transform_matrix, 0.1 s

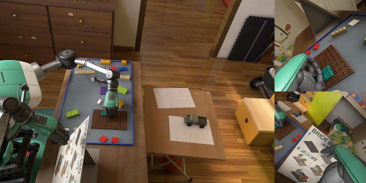R 422 -206 1033, 0 0 -100, 100 0 0, 96, tips 15 -12 123, 21 106 124, 4 106 125, -13 107 122, -28 104 102. L 626 104 800, 0 -8 -100, 1 100 -8, 0, tips 17 -41 105, 19 -52 107, 6 -43 71, -10 -40 63, -21 -39 57. Base. Camera 648 -717 1821, 10 70 -71, 99 -3 11
right matrix: -0.001 1.000 0.000 0.422 1.000 0.001 0.000 -0.206 0.000 0.000 -1.000 1.033; gripper: 0.096; thumb: 0.015 -0.012 0.123; index: 0.021 0.106 0.124; middle: 0.004 0.106 0.125; ring: -0.013 0.107 0.122; little: -0.028 0.104 0.102
left matrix: -1.000 0.011 0.002 0.626 0.010 0.997 -0.079 0.104 -0.003 -0.079 -0.997 0.800; gripper: 0.000; thumb: 0.017 -0.041 0.105; index: 0.019 -0.052 0.107; middle: 0.006 -0.043 0.071; ring: -0.010 -0.040 0.063; little: -0.021 -0.039 0.057
base: 0.000 0.000 0.000

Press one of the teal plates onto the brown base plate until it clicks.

right matrix: 0.000 1.000 -0.001 0.423 1.000 0.000 0.000 -0.206 0.000 -0.001 -1.000 1.032
left matrix: -1.000 0.012 -0.005 0.626 0.012 0.997 -0.075 0.105 0.004 -0.075 -0.997 0.780; thumb: 0.019 -0.048 0.101; index: 0.021 -0.044 0.103; middle: 0.006 -0.043 0.069; ring: -0.010 -0.041 0.061; little: -0.020 -0.040 0.055
